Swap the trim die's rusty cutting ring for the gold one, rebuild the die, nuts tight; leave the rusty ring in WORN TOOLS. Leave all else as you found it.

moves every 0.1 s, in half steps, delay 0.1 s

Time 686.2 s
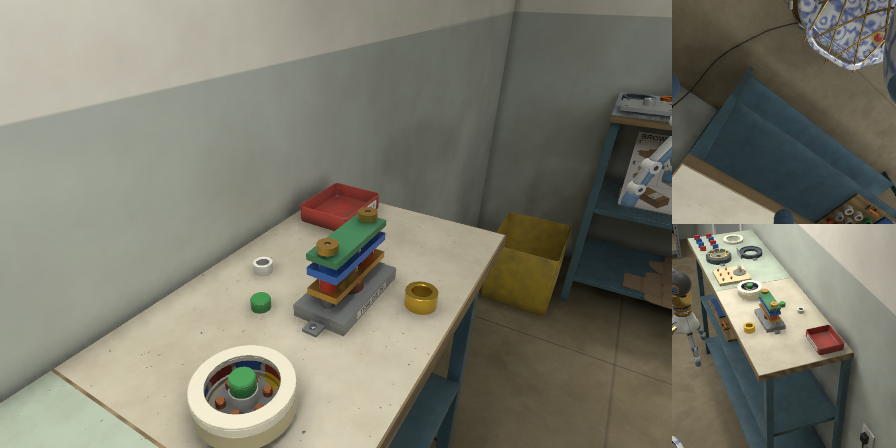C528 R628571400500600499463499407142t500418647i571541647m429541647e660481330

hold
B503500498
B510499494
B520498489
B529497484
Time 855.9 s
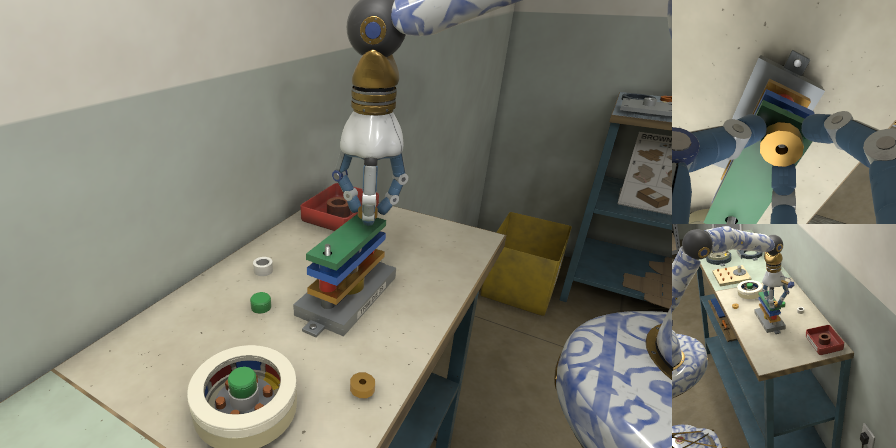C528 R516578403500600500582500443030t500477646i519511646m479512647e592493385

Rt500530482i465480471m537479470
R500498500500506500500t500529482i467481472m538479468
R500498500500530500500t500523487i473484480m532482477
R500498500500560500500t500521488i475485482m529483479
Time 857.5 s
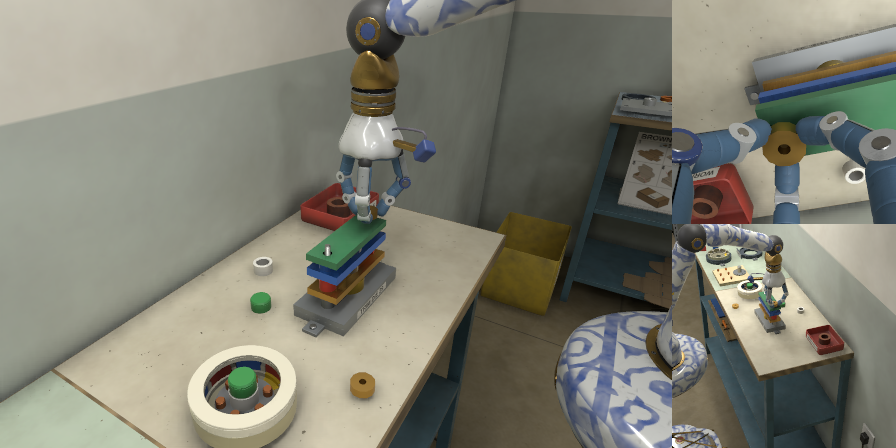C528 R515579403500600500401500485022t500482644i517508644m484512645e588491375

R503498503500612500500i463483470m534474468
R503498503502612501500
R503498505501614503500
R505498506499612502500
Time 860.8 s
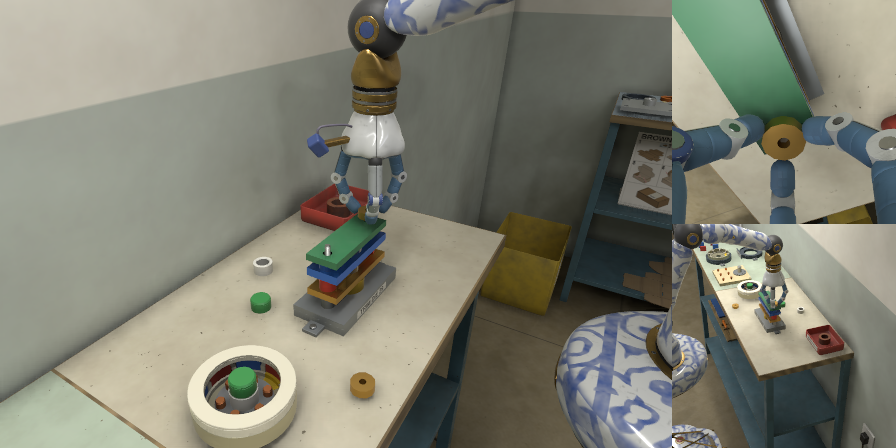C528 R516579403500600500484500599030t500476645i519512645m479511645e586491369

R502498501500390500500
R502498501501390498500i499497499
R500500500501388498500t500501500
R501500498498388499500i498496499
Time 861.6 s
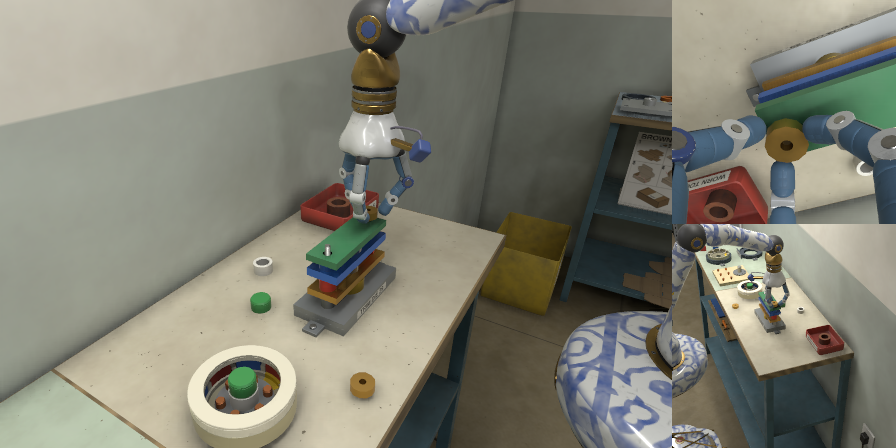C528 R515579403500600499403500475030t500477645i520511645m479511645e588491375

R499500502500388500500
R500498500500388500500i497497498
R500498500500388500500
R499500502501388498500e508504521
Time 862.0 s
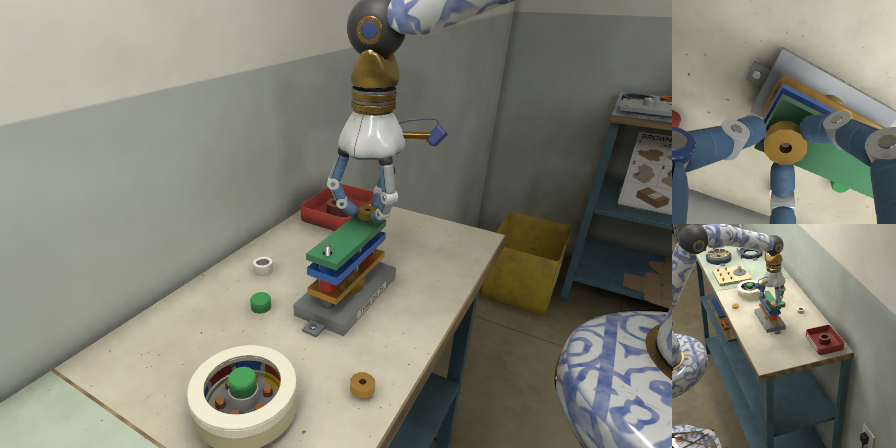C528 R516579403500600500454500411029t500477645i519510645m479511645e589492378

R500500500501388498500i497498499
R500500500500388500500
R500502500500390500500
R499502502500396500500t500498502i504503502m498503501
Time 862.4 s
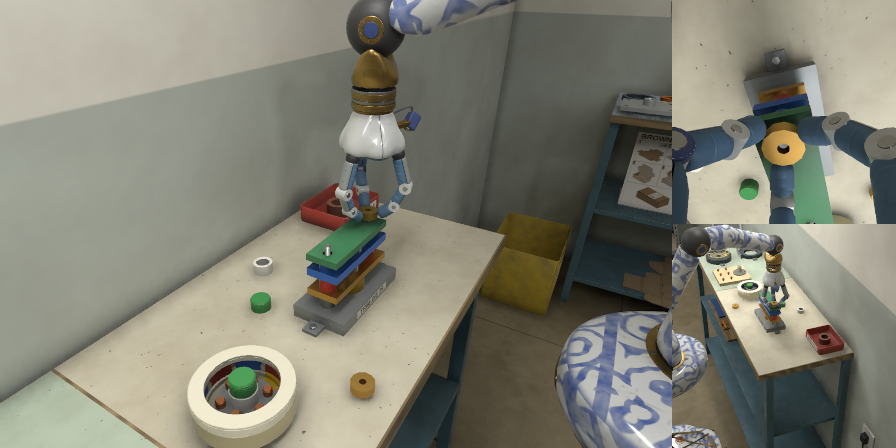C528 R516579403500600500535500406028t500477645i517509644m478511645e591492382

R500502500500422500500t500501502i505503503
R500500500500456500500i505503502
R500500500500482500500t500499500i501501501m501500500
R500500500t500509496i487493495m513493495
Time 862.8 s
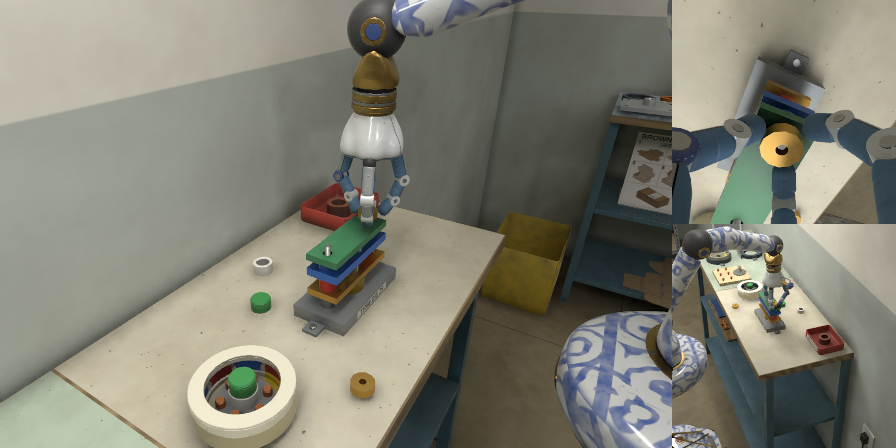C528 R516579403500600500581500441033t500478647i521512646m477513646e592493385

Rt500521489i472484484m528484485
Rt500531481i463479470m537478471
R500498500500506500500t500530481i467481472
R500498500500530500500t500524486i473485480m529483480
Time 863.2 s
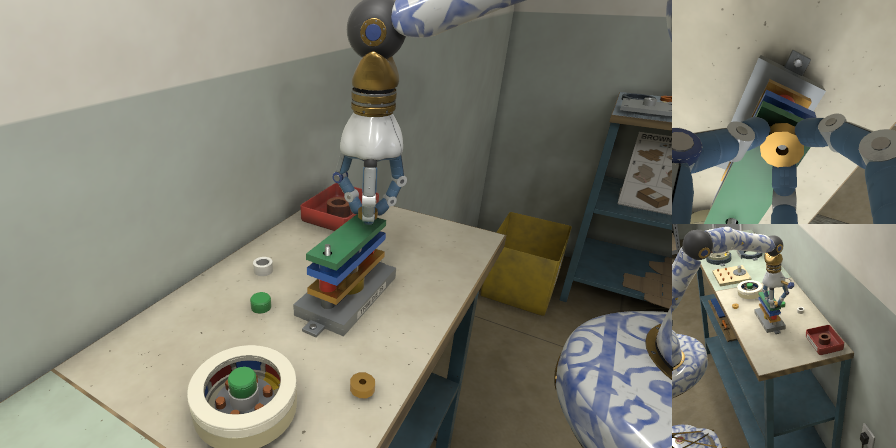C528 R516579403500600500582500443023t500481645i515508644m482511644e592493385

R500498500500560500500t500522488i474486482m527483482
R502498501500586500500
R500498500500602500500t500524487i472485480m528482480
R500498500500610500500t500527484i469483476m532480475
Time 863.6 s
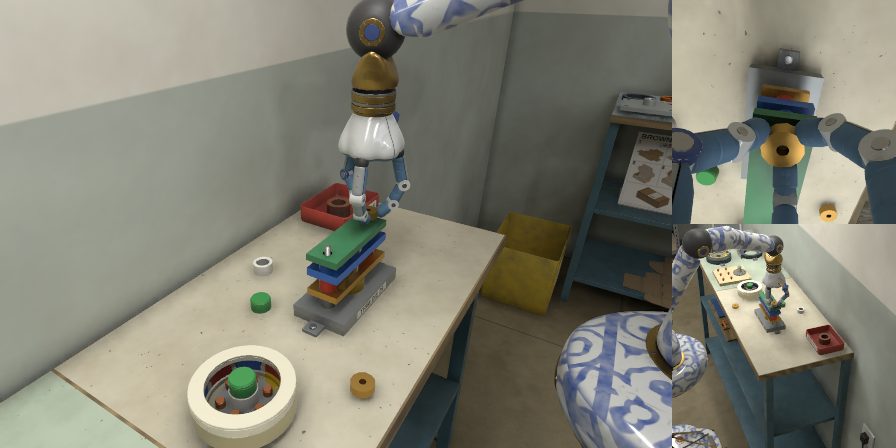C528 R516579403500600500553500415023t500481645i515508644m482511645e591493383

R499498502501612503500t500530481i466481471m535478470
R499498502501612503500t500531480i465480469m537477468
R499498502500612500500t500530480i464480468m536476468
R499498502500610500500i464480469
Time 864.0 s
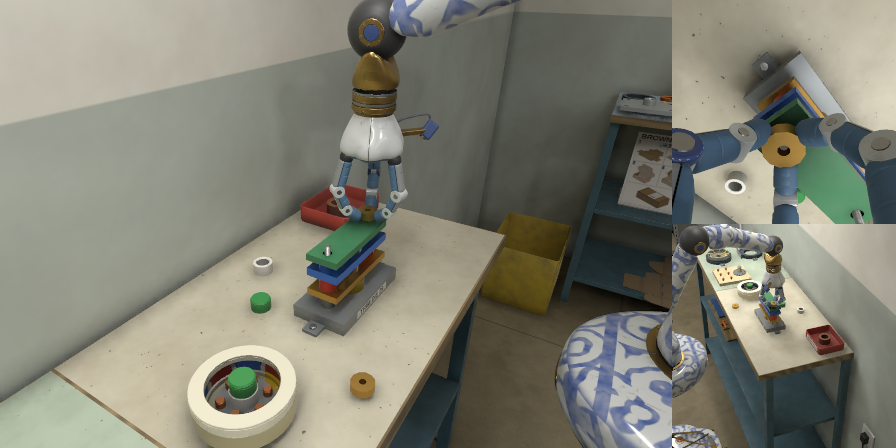C528 R516579403500600500473500404022t500482645i515509644m483512644e590492379

R499498502499612502500
R501498504499612502500m535476469
R501498504500612500500
R501498504500612500500
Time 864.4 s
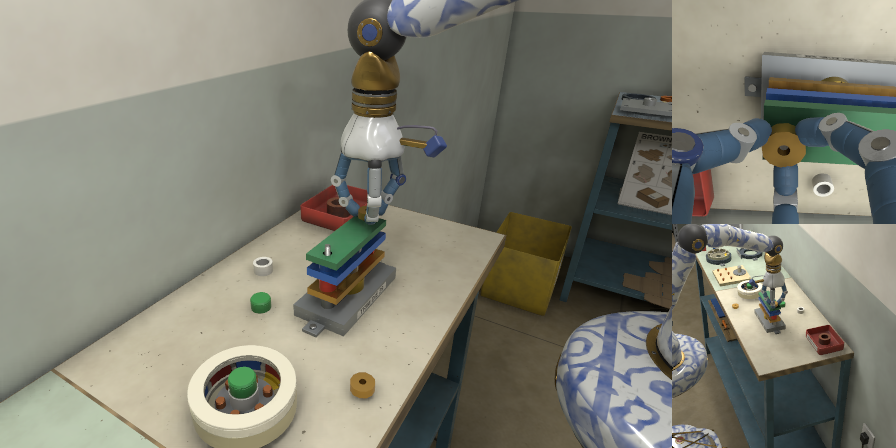C528 R516579403500600499411499455022t500482644i516509644m483512644e589491376

R503498505502612501500
R503498505502612501500
R503498505499612502500
R505498506499612502500t500529481i464481470m534476470
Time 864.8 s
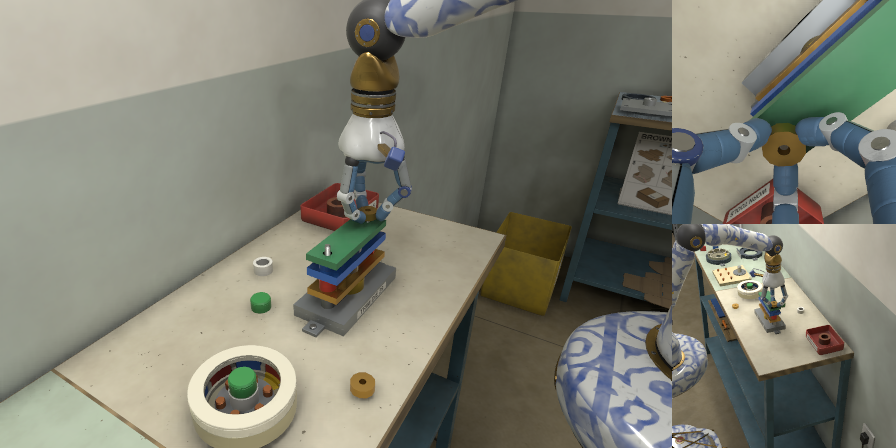C528 R515579402500600500407500536022t500482644i516508644m483511644e587491373

R505498506500614500500
R505498506500614500500
R505498504500612500500
R505498504500612500500i464482470m533476471
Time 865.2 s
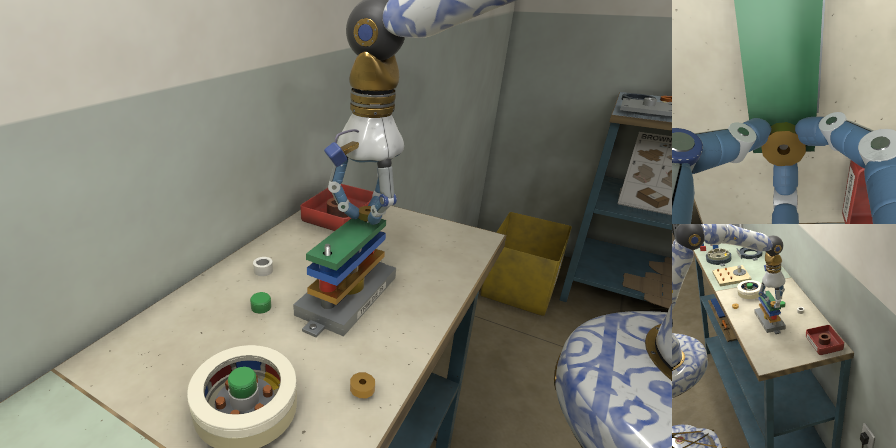C528 R515579403499600499465500593022t500481645i516508644m483511644e586491370

R505498504500612500500
R508498502500610500500
R508498502500612500500
R506498502501612498500t500531480i464482469m534477470
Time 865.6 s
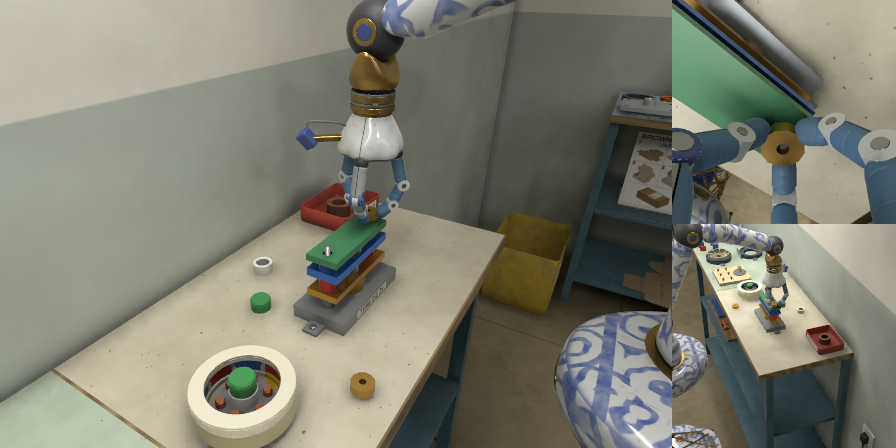C528 R515579403499600500545501589022t500481645i516508644m483510644e585491367

R506498502501612498500
R506498500500612500500t500531479i464481468m535477469
R506498500500606500500t500525486i471485479m528481479
R504498499500576500500t500509496i489494494m511493494
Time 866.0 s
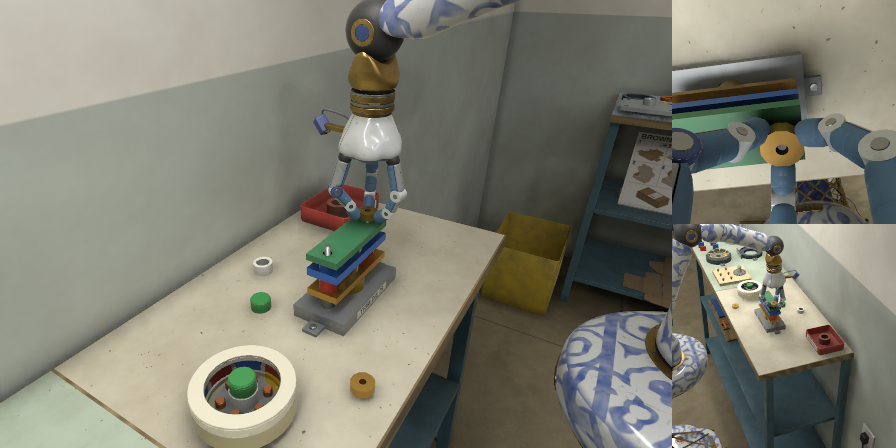C528 R515579403500600500597500526022t500481645i515508644m482510644e583492364

R504498499500542500500t500499500i501500500m500501500
R503498499500518500500t500499500i501501500m500501500
Rt500499500i501501500m499501500
Ri501502500m499501500
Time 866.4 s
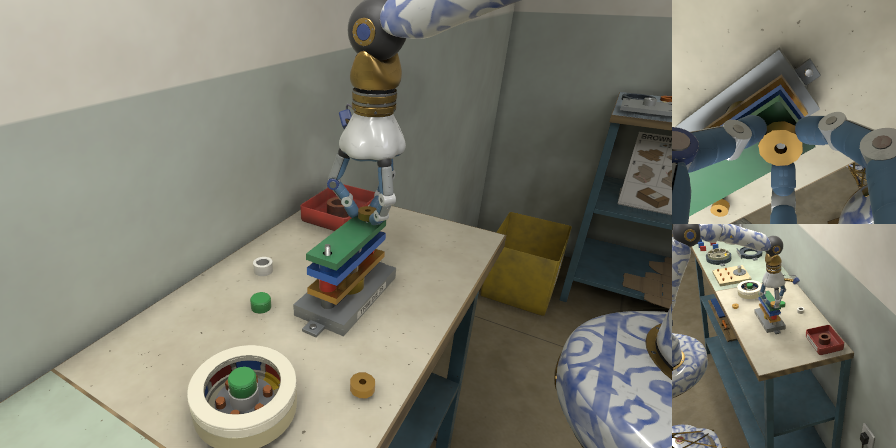C528 R515579403500600500599500487027t500478646i517508645m481511645e582492362

R502500501501500498500t500499499m498500499
Rm499500500
hold
R500500500500494500500
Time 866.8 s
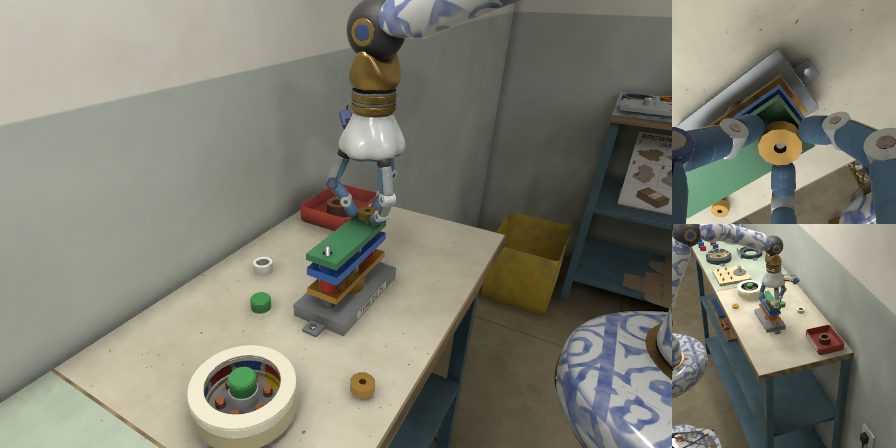C528 R516579403500600500599500487030t500476645i518510645m479511645e582492362

R500498500500470500500m501500500
R500496500500442500500
R500496500500414500500
R500498500500396500500
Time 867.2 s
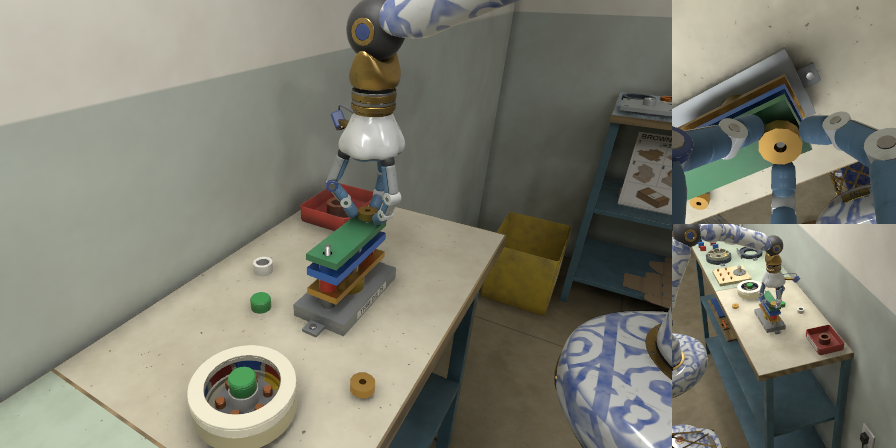C528 R516579403500600501600500509030t500476645i518510645m480512645e582492363

R500500500500390500500t500501500
R500500500500390500500
R502500501501388498500
R502500501501388498500
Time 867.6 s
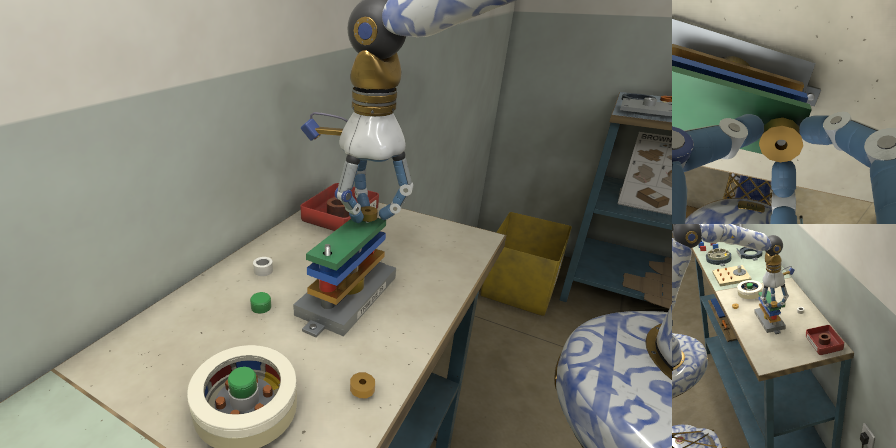C528 R515579403500600501563500578030t500476645i518510645m480512645e584491366

R500500500500388500500
R500500500498390499500
R500498500499388497500i500498499
R500498500501388498500
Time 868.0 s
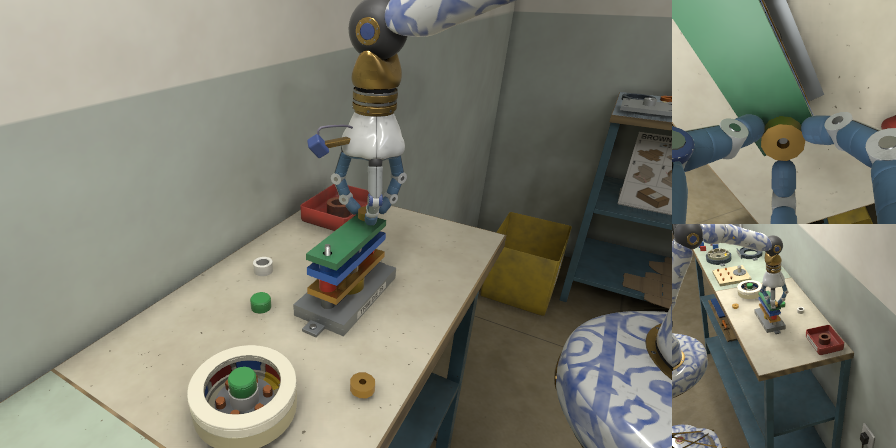C528 R516579403499600500484500599030t500476645i519512645m480512645e586491369

R501500498500388500500i499497499
R502500501500390500500
R502500501501388498500i498497499
R500500500501388498500i498497499
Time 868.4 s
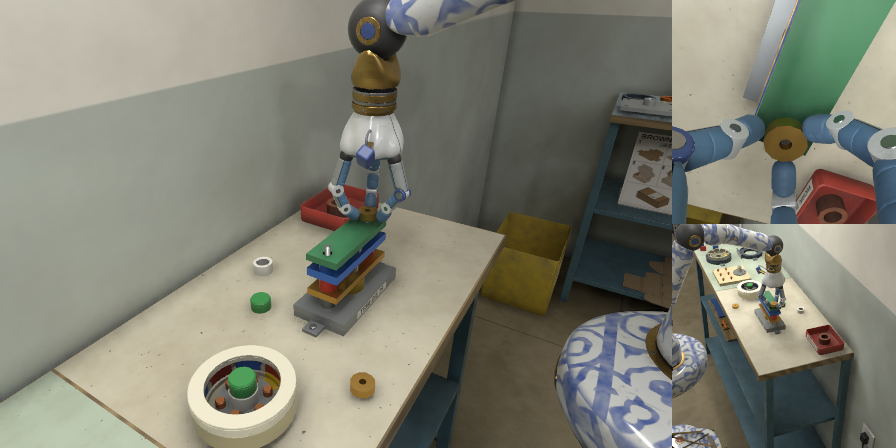C528 R515579403499600500416500555031t500477645i520511645m480512645e587491372

R500500500501388498500i497496498
R502500501501388498500i497496498
R502500501499390497500
R502498501499390497500i497495499
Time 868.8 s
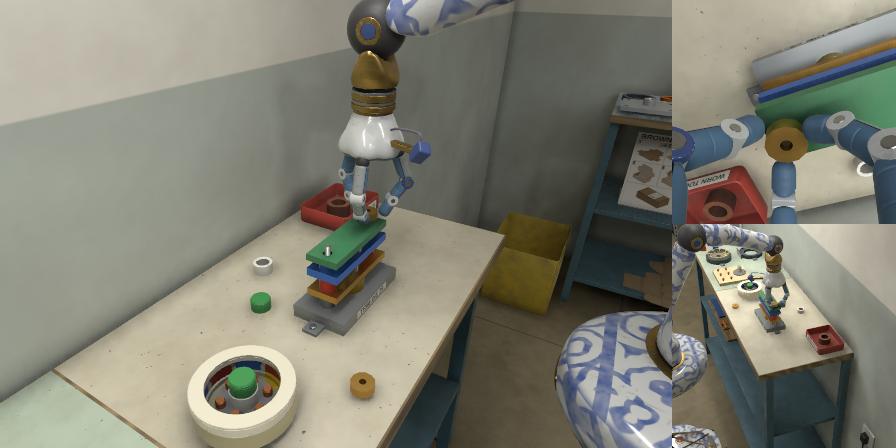C528 R515579403500600500403500474030t500477645i520512645m480512645e588491375

R501498503500388500500i497496499
R500500500500388500500
R500500500500388500500
R499500502501390498500i497498499
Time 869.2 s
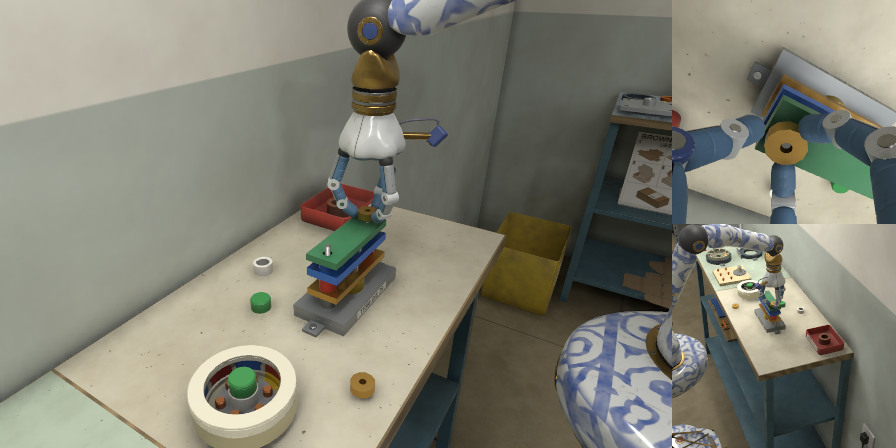C528 R516579403500600500455500411030t500477645i519509645m479511645e589492378

R499500502501390498500
R500500500500388500500m501500499
R500500500500388500500
R500502500501394498500t500499502i502502502m498502502
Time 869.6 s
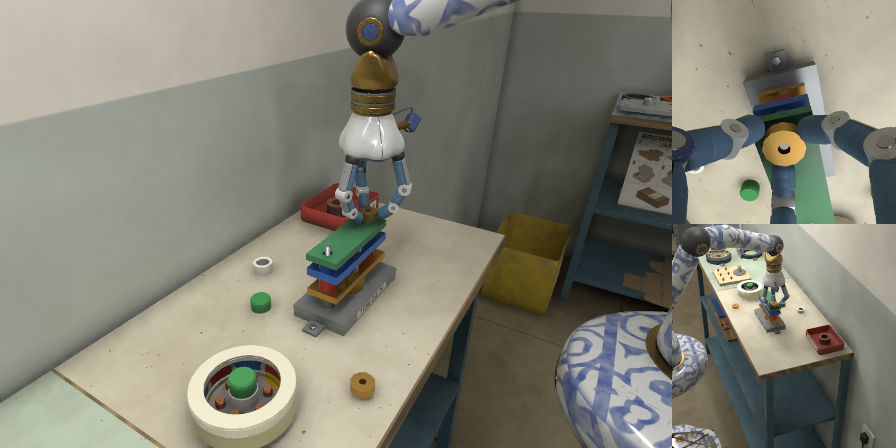C528 R516579403500600500535500406029t500477645i518509644m479512645e591492382

R500502500501424498500t500501502i504504502m497502502
R500500500500458500500t500502501
R500500500500482500500t500503499i497499499m504498499
Rt500514494i481489491m520489491
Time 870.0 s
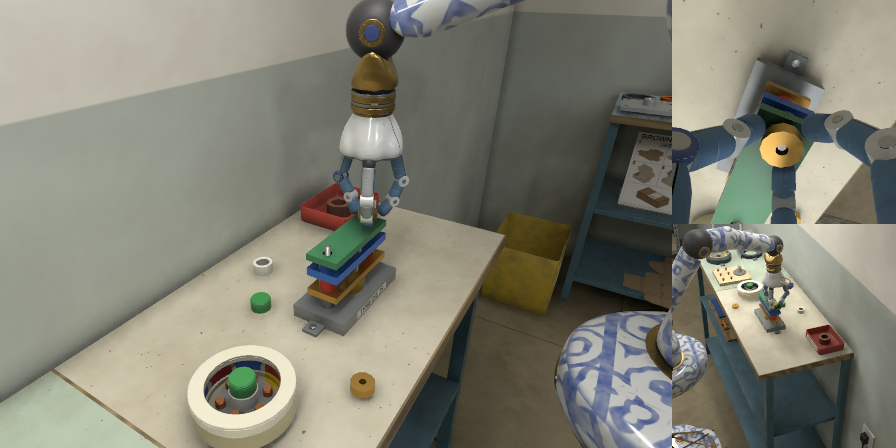C528 R516579403500600501581500441033t500477647i520512646m476513647e591493384

Rt500526486i467481478m534481478
Rt500533478i462479467m539477466
R500498500499504502500t500527483i468483475m534480474
R501498498499530502500t500521488i475487483m528482481
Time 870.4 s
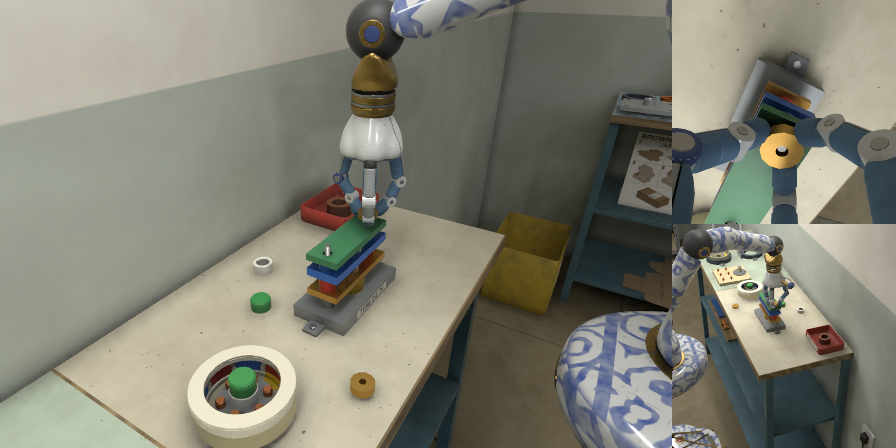C528 R516579404501600501582500442022t500481645i515507644m481512645e591493385

R501498498500560500500t500519490i477489485m525482483
R501498498500586500500
R500498500500602500500t500522487i472488481m528479479
R498498499499610502500t500525485i469486477m531477475
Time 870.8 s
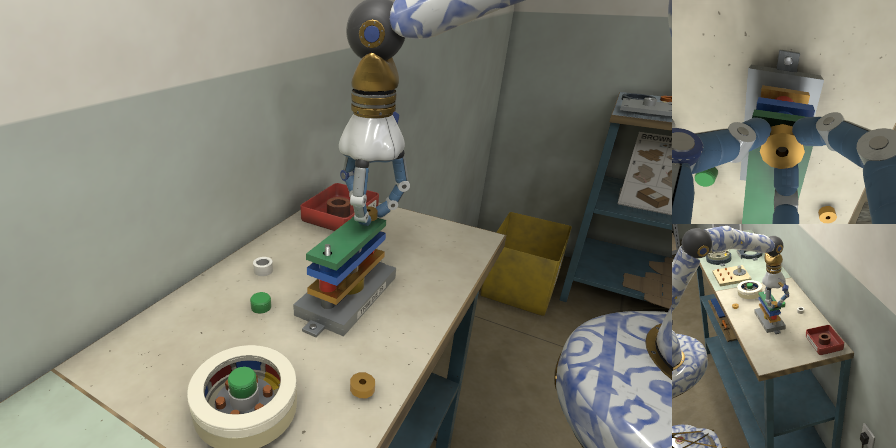C528 R516579403500600500553500415022t500481645i515507644m482513645e591493383

R498498499499610502500t500528482i466484473m534476471
R497498501500612500500
R497498501500612500500t500527483i466485474m533475471
R499498504502612501500
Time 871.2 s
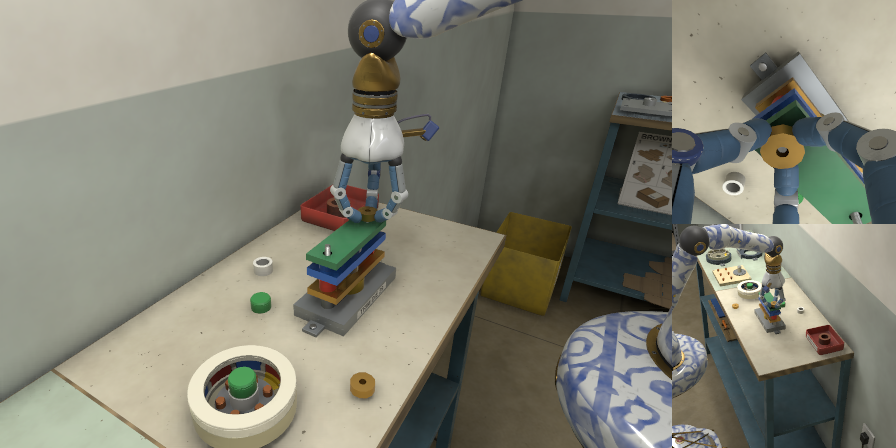C528 R516580403500600499474499404022t500482644i515507644m482513645e589492379

R499498504502612501500i465485473
R498498506499612502500m533474470
R500498506499612502500
R500498506502612501500
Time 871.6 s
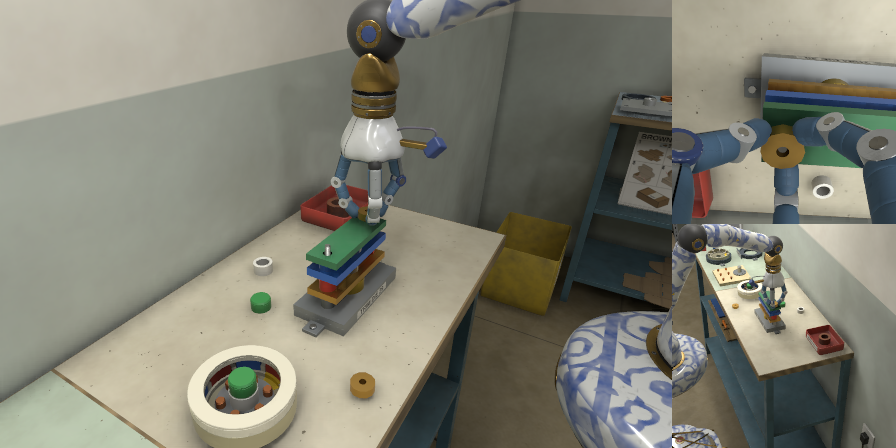C528 R516580402500600499411500455022t500482644i515507644m482512645e588491376

R500498506502614501500
R502498507500614500500i464486472m533473470
R504498508500612500500
R504498508500610500500
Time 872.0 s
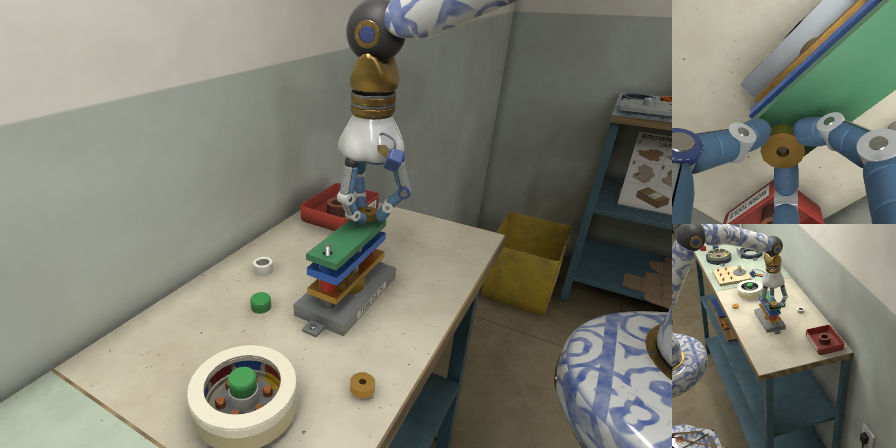C528 R515580402500600499407500537022t500482644i515507644m482512645e587491373

R506498508502612501500
R506498506502612501500
R508498507500614500500
R509498505500614500500
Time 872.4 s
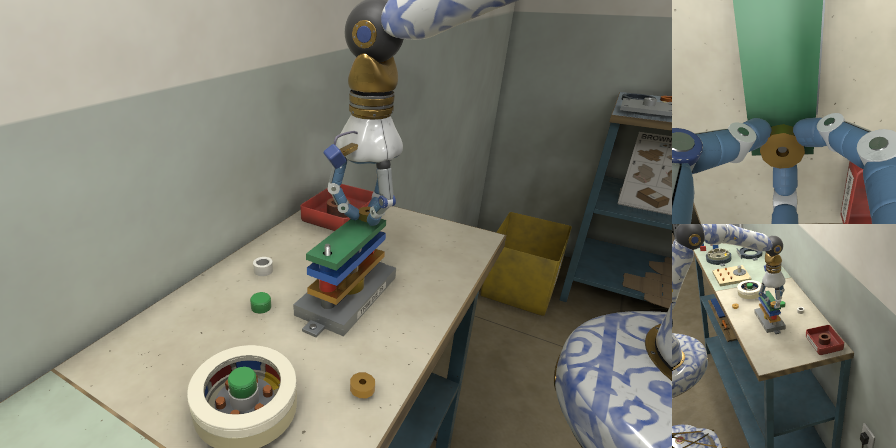C528 R514580403499600500464500593022t500481645i515507644m482512645e585491370

R509498505500610500500t500528482m533473469
R510498503500610500500
R510498501500612500500
R508498501500612500500t500530481i464486471m535473468
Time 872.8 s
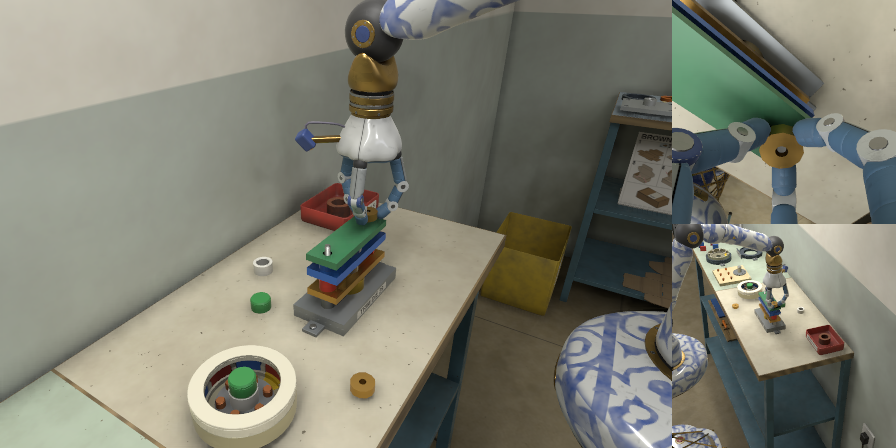C528 R514580403499600500545500589022t500481645i514507644m481511645e584492367

R509498499500610500500t500530480i463486470m535473467
R507498498500612500500
R508498496500606500500t500524486i472487480m530480478
R506498495500576500500t500509496i490495495m512493494
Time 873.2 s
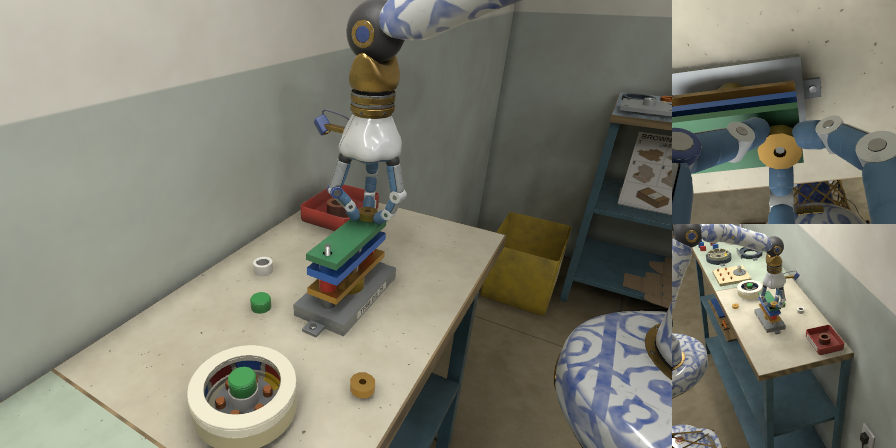C528 R515580404499600500597500526022t500480645i513508644m480509645e582492364

R504498495500544500500t500499500i501500500m501501500
R501498496501518498500i501501500m500501500
Rt500499500i501502500m499501500
Rt500499499i501502499m498501499
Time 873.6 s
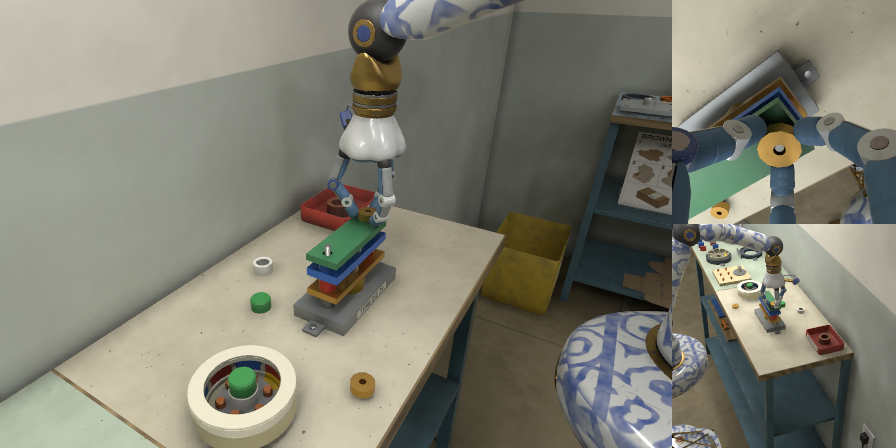C528 R516580404500600501599500487027t500477646i516507645m479511646e582492362

hold
R501500498498494499500m499500500
R501498498498470499500i500501500
R502496501500442500500
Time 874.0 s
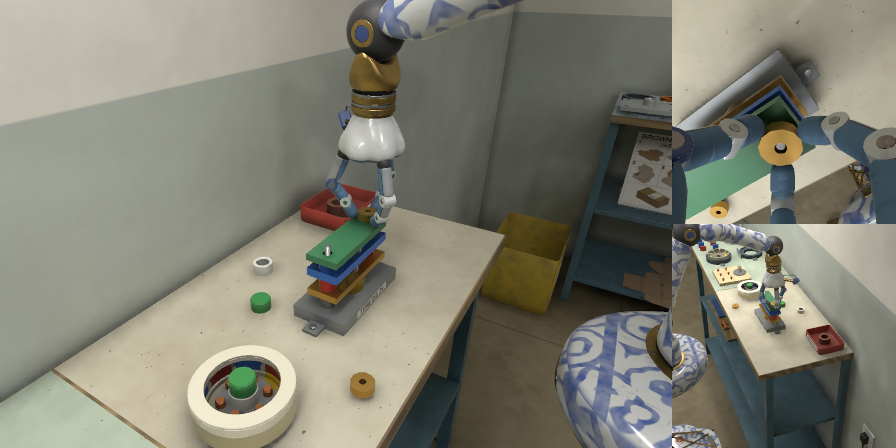C528 R515580403500600500599500489030t500476645i518509644m478512645e582492362

R502496501500414500500
R500498500500396500500i499500500
R500500500500390500500
R502500501500390500500i499499500
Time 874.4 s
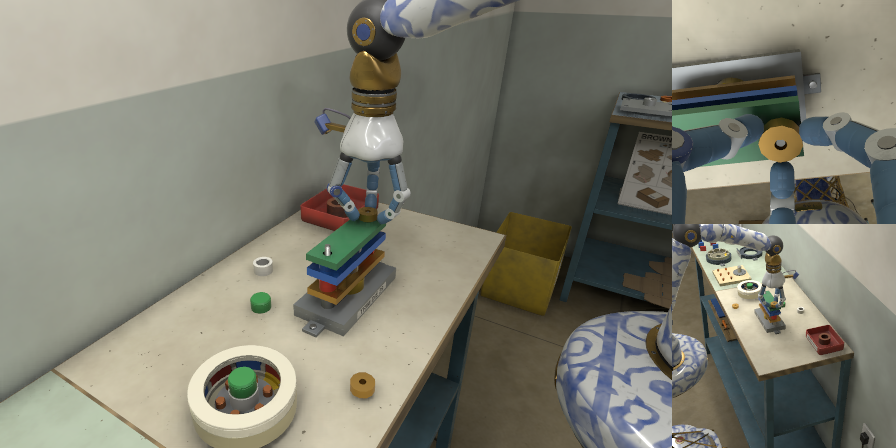C528 R516579403500600500589500546031t500476645i518511644m478511645e583492364

R500500500500390500500
R500500500501390498500t500501500i499497499
R500500500501390498500
R500500500500390500500
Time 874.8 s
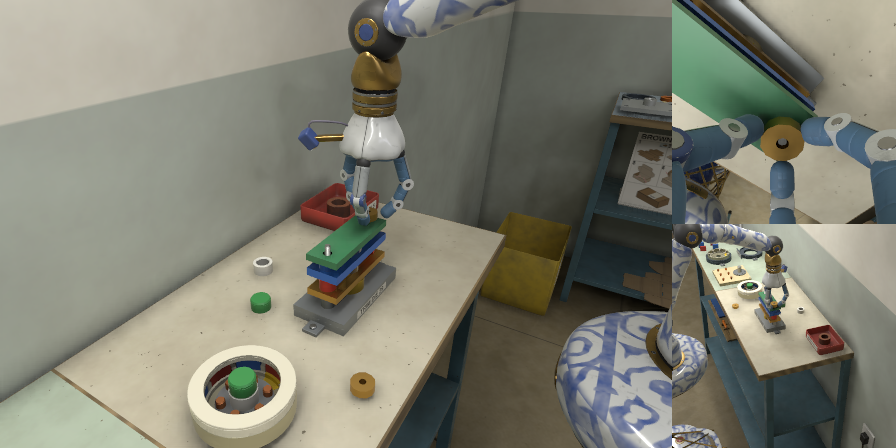C528 R516579403500600500526500597031t500476645i518512645m478511645e585491367

R500500500498388499500i499496499
R501498498501388498500i498495498
R501500498501388498500
R503500499500388500500i498494498
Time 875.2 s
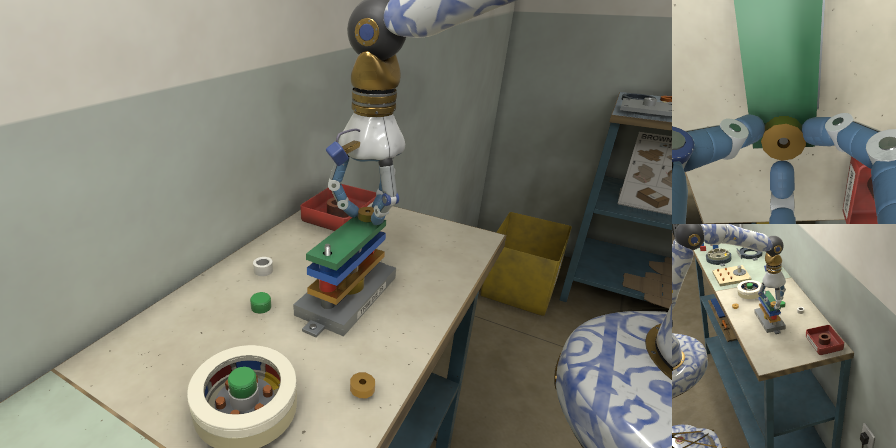C528 R515579404500600500446500584031t500476645i518512645m478511645e586491370

R502500501498390499500i497493498
R502498501501390498500
R502500501501388498500i497493498
R504500501501390498500i496493498
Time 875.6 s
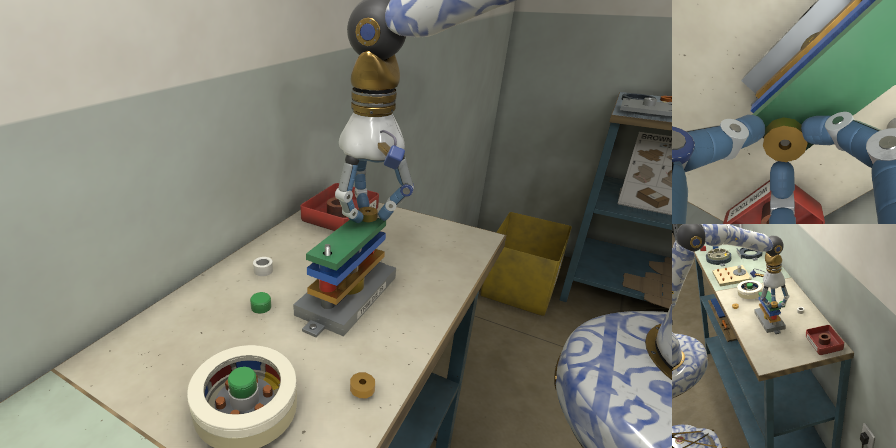C528 R515579403499600500401499516031t500477645i519511645m478511645e587491373

R504500501501390498500
R503500503501388498500i496494497
R501500503501390498500i496494497
R501500503501390498500
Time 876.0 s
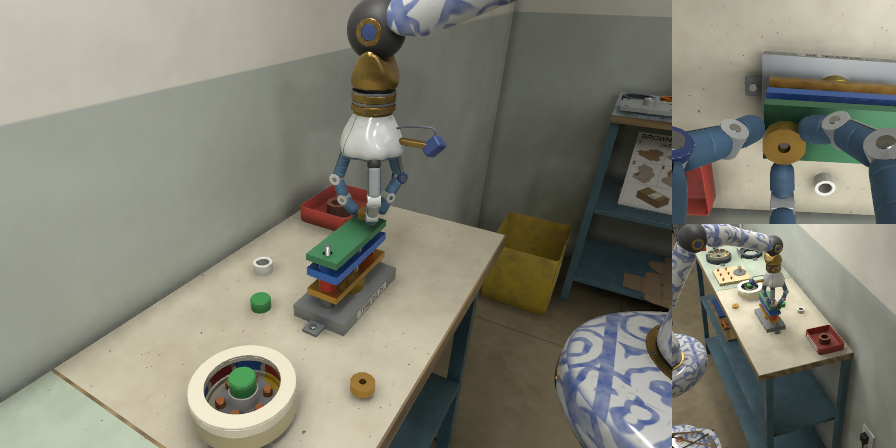C528 R515579403500600500421500438030t500477645i518509645m478511645e589491376

R501502503501388498500i496495498
R501502504500394500500
R501502504500426500500i496496498
R501500504500458500500t500499502i502501502m501501501
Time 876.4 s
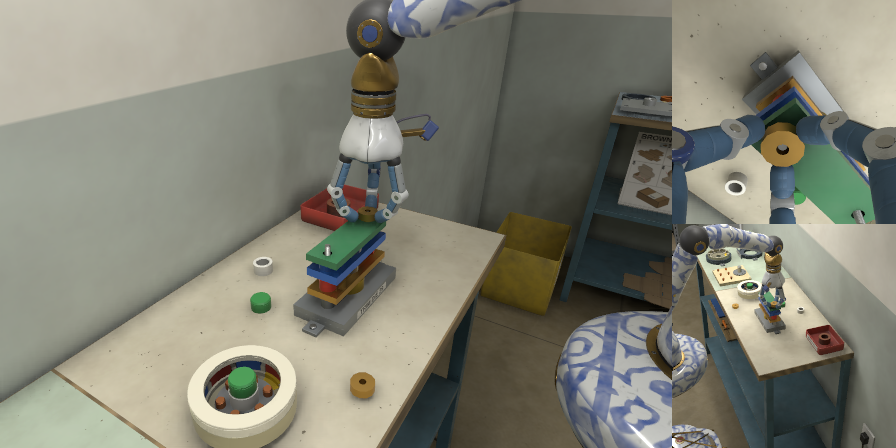C528 R516579403500600500491500400029t500477645i518508644m478511645e590492380

R499500502500482500500t500504502i504504503m505498502
Rt500500501i499501501m502500500
Rt500511495i484492492m516491492
Rt500522486i469483478m530483478
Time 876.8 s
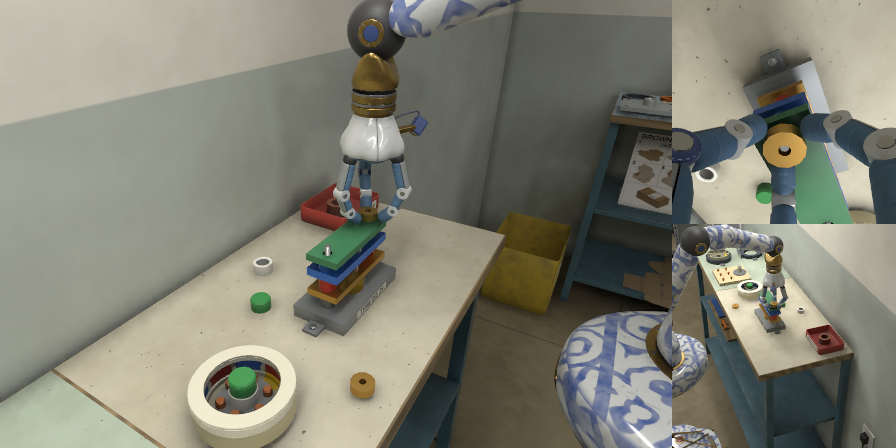C528 R516579403500600500511500401029t500478647i520511646m479511647e590492380

Rt500530480i462479466m538479467
R499498502500504500500t500526483i465480470m536481470
R500498500500528500500t500523486i468481474m533482474
R500498500500556500500t500523486i467481473m534481474
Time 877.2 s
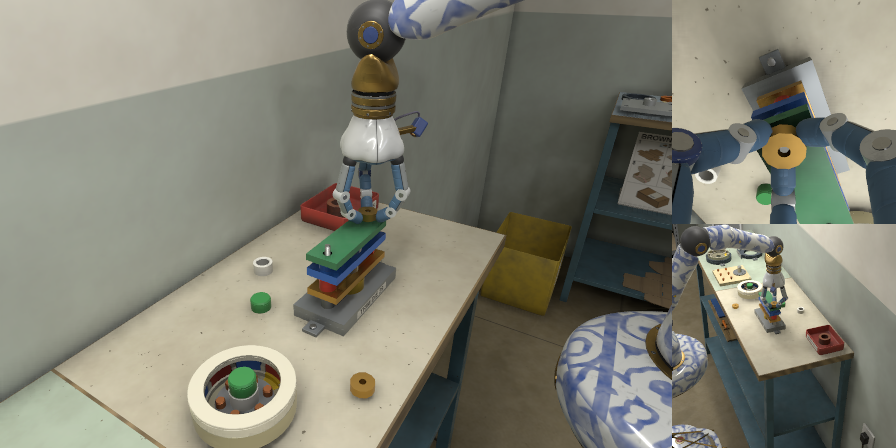C528 R516580403500600500510500400022t500482644i516509644m482510645e590492380

R502496501500584500500t500525484i464481470m534479471
R502496501500604500500t500526482i462481467m536478469
R501498503501614503500t500526483
R501496503501614503500
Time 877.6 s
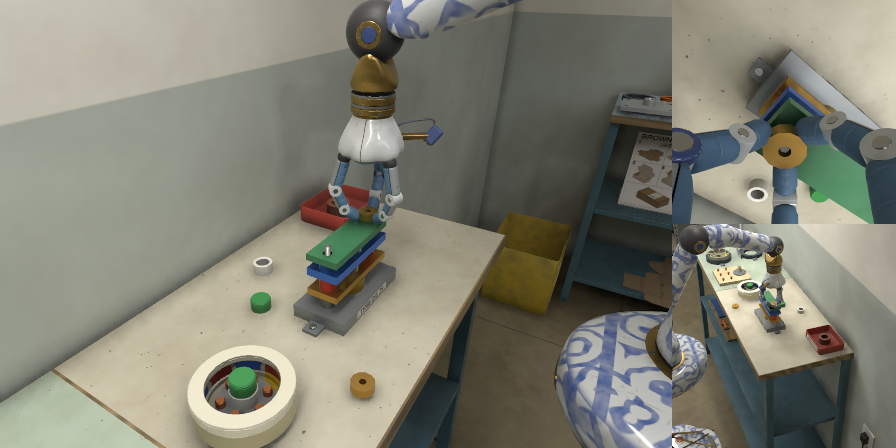C528 R516580403501600499453500412022t500482644i517508644m482511644e589492378

R499496502499614502500
R501496503500614500500
R501496503500614500500
R501496504500616500500
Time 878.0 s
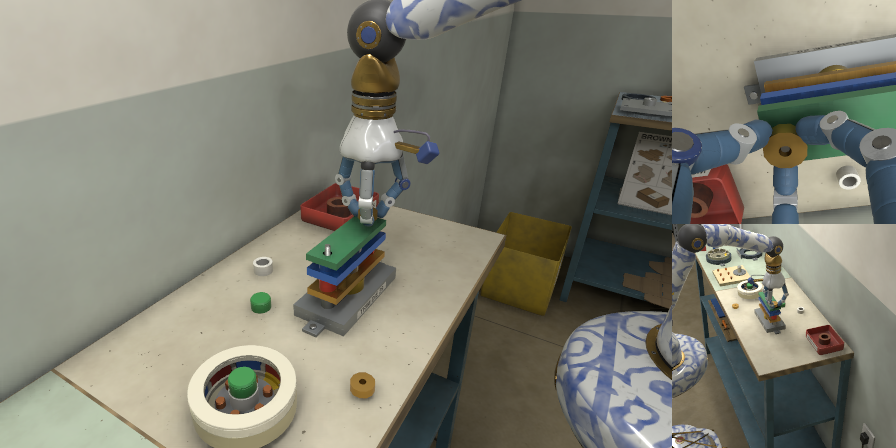C528 R516580403500600499403500478022t500482643i517508644m483511644e588491375

R501496504501616503500
R503496505502614501500i461482467m534477470
R503496503500606500500
R503498505500598500500
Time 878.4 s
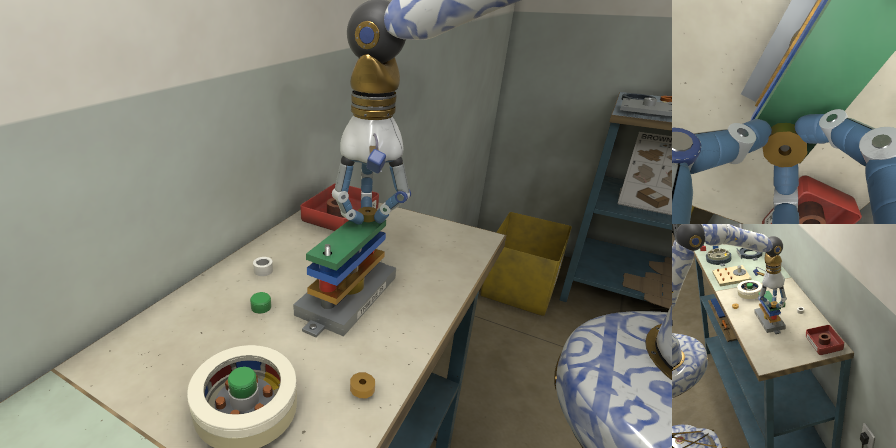C528 R515580403500600500419500559022t500482643i518507644m484511644e586491372

R503496503501592503500
R503496503502586501500
R505496504500578500500
R505496504500574500500i460484467
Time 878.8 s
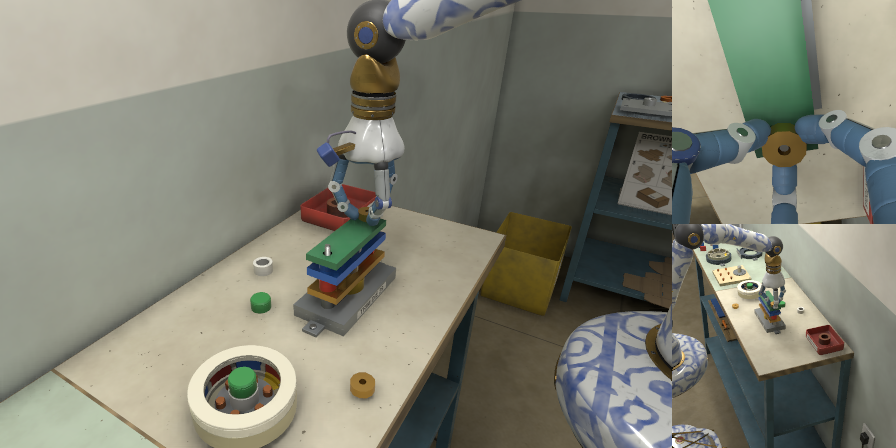C528 R515580403499600500476500597022t500481644i517507644m483510644e585491369

R505496504500568500500
R505496504500558500500
R505496504500536500500
hold
